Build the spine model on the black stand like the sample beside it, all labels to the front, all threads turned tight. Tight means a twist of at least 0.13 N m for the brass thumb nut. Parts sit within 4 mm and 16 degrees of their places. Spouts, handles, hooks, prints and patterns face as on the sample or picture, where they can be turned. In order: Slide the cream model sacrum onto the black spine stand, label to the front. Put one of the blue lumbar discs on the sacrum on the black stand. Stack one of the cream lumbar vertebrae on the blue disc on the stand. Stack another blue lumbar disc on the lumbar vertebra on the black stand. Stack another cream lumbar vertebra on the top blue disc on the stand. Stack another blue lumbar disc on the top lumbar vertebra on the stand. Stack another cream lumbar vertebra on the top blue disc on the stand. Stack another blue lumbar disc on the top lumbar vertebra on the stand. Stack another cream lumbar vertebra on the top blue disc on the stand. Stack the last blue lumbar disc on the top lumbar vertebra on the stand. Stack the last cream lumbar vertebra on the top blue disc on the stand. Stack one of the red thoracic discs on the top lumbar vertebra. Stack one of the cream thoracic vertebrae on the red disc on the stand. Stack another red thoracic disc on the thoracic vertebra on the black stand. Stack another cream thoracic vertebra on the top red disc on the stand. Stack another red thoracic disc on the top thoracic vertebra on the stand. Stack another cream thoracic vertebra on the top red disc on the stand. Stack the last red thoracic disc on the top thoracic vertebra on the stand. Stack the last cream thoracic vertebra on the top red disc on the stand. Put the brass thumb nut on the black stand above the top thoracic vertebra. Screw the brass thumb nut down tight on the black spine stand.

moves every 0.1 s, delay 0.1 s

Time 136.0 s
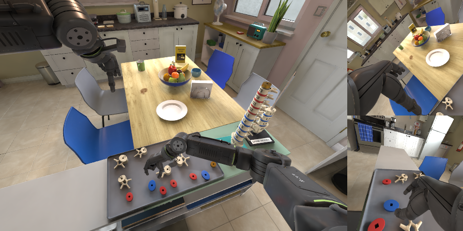C544 R478649312489590457403500525025t513513604i513565605m505536563r492533556l482532550e574600297 L454556349500600500514500401081t513510603i518411604m503410605r489410602l476412586e403510271 E492544

hold
hold
hold
R501500499
R502500499
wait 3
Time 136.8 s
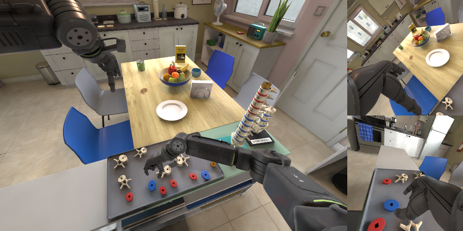C544 R479649312489590458403500525025t513513604i513565605m505536563r492533556l482532550e574600297 L453556349500600500514500401081t513510603i518411604m503410605r489410602l476412586e403510271 E492544

R499507492500499500500
R497516485500497500500
R496524481
R496527482500497500500
